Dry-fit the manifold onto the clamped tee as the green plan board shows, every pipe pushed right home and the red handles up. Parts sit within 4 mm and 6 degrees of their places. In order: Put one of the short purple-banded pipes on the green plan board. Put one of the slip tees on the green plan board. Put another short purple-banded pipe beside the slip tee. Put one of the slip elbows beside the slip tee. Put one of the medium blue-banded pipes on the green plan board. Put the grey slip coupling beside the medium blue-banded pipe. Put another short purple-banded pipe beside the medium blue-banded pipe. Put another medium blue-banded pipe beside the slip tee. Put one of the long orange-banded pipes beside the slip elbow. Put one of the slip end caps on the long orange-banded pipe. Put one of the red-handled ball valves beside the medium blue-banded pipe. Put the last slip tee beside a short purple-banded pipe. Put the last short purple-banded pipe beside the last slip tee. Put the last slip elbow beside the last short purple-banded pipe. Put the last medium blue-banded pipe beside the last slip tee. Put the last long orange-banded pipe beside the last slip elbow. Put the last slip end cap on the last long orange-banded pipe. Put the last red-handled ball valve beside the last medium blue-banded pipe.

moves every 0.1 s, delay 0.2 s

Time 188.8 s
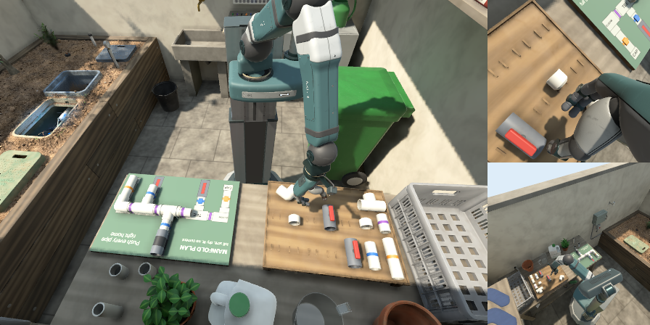C552 R562674340560580494420560509046t514516625i524577625m507577625e533541391

R561497486
R558498486
R550500489
R541503491499501499500
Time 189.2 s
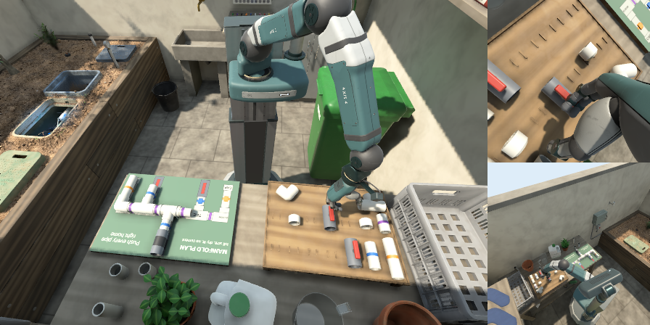C552 R588672334559580494420560509046t514516625i524577625m507577625e546549392

R526508494
R514511496
R505507498
hold
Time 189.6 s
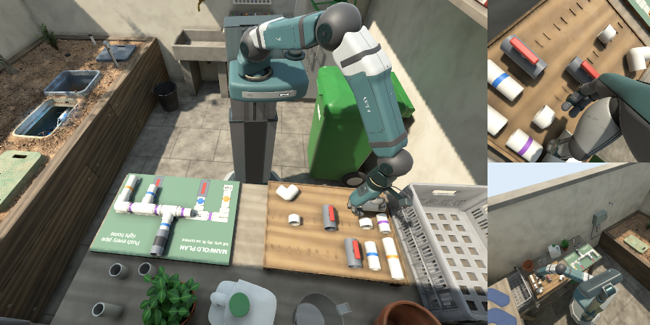C552 R603674331560580493421560509046t514516625i524577625m507577625e554558391

hold
hold
R499514496
R499528492
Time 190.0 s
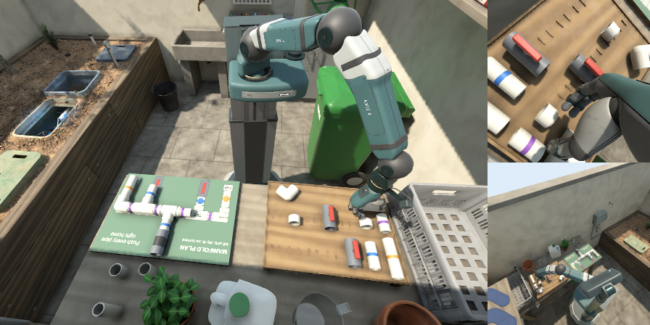C552 R604675331560580493421560509046t514516625i524577625m507577625e555560391

R499533492
R500527495
R501520498
R502515500
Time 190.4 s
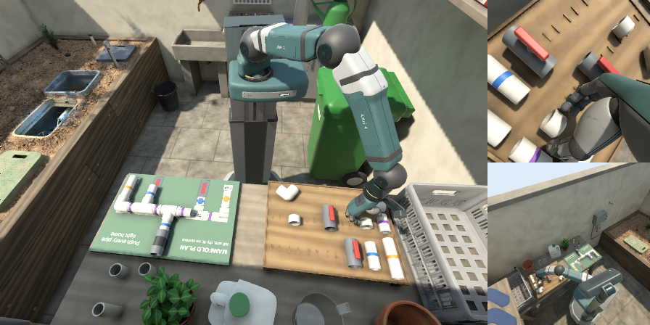C552 R603686328560580493421560509046t514516625i524577625m507577625e556567388

R502511500
R503508499
R502505500
R501503501
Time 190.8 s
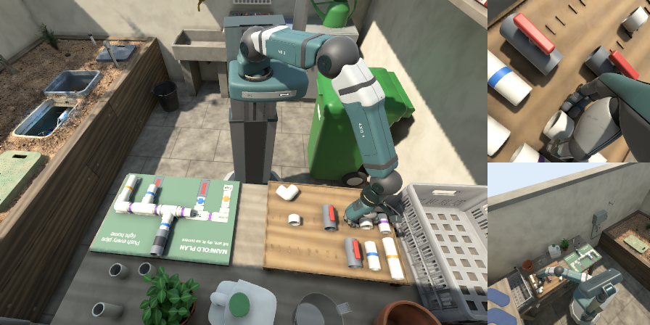C552 R604692328560580493421560509046t514516625i524577625m507577625e558573386

R500502500
R500502500m499503501
R500502500500500500500
Rm500504501
Rt501506499i500495500m500497500
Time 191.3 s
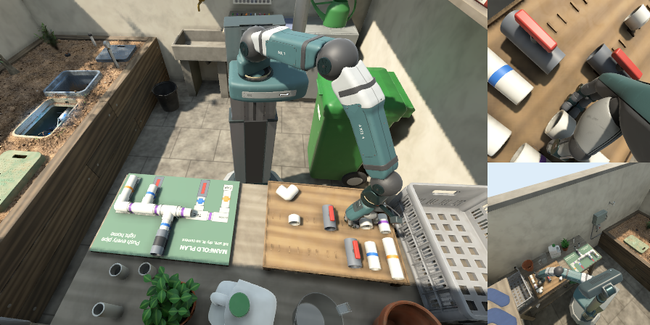C552 R605693327560580493421560509045t514516625i524577625m506575625e558575386

Rt501506500m500496500
Ri500495500m500495500
Rt500501500i500495500m500501500
Rt500502500i500499500m500499500
Rt501508498i500498499m500497499
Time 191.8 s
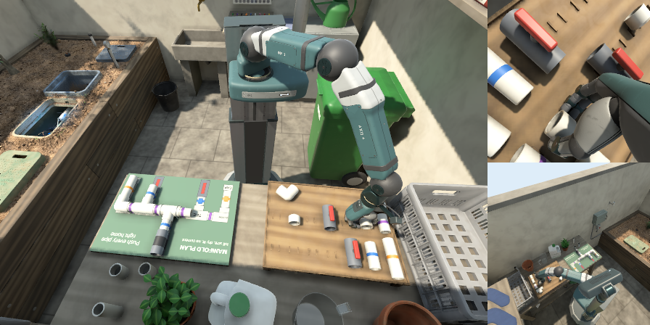C552 R605693328560580493421560509038t515520625i524573625m506572625e558575386

Rt501513497i499496499m500494498
Rt501514497i499495499
Ri499493499m500493498
hold
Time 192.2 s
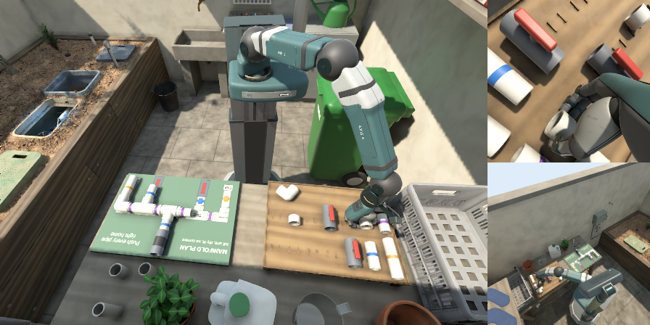C552 R605693328560580493421560509036t515522624i524573625m506572625e558575386

hold
R500489500
R499477500
R491465503
R481459506
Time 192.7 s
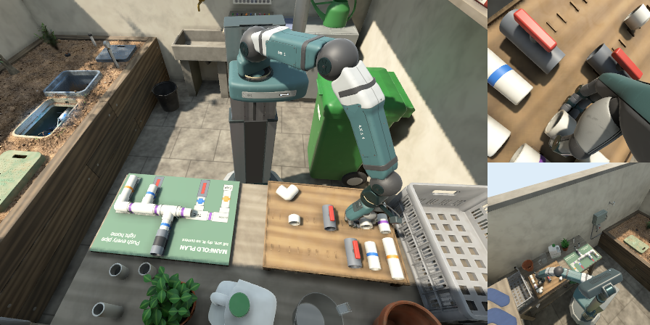C552 R605692328560580493421560509035t515522624i524572625m507572625e558574386

R464463510
R449474515
R439487518
R436497519
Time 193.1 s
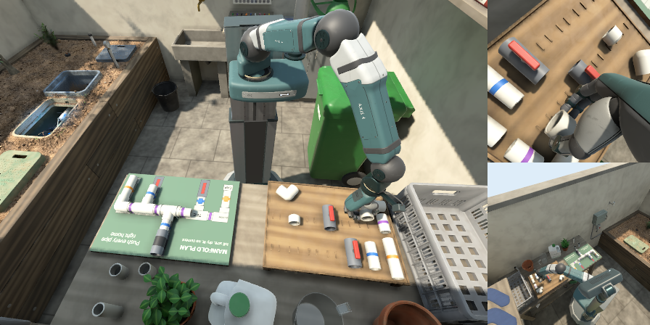C552 R597677330560580493421560509035t515522624i524572625m507572625e552558389

R436503519
R437504519
R436504518
R436504518
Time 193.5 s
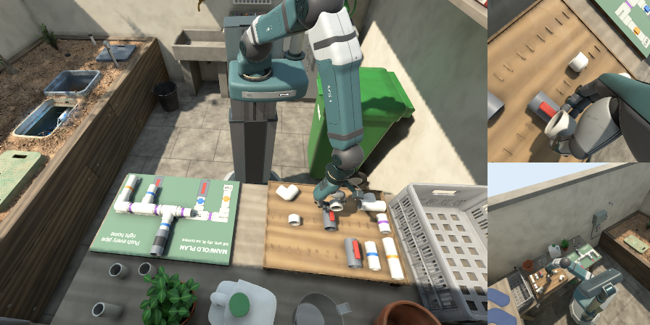C552 R571674337560580493421560509035t515522624i524572625m507572625e539545391

R436504519
R437504519
R437504519
R437504519500499500500
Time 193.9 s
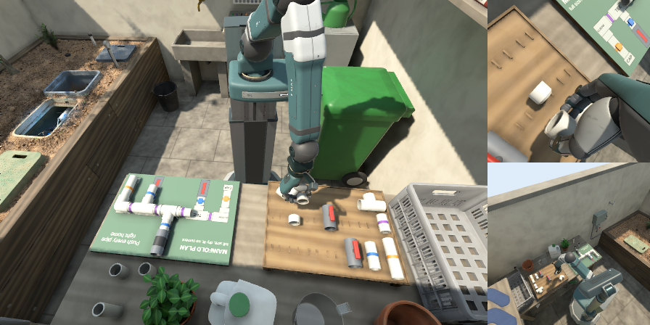C552 R544675345560580493421560509035t515522624i524572625m507572625e526539391

R436504519
R437504518
R437504518
R436504518
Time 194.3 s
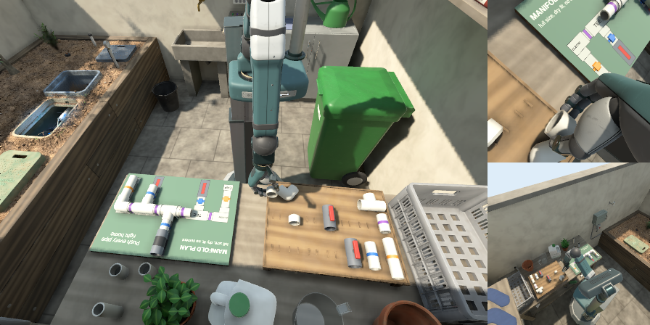C552 R518677353560580493421560508035t515522624i524572625m507572625e510536391

R436504518
R436504519
R437504518
R436504518
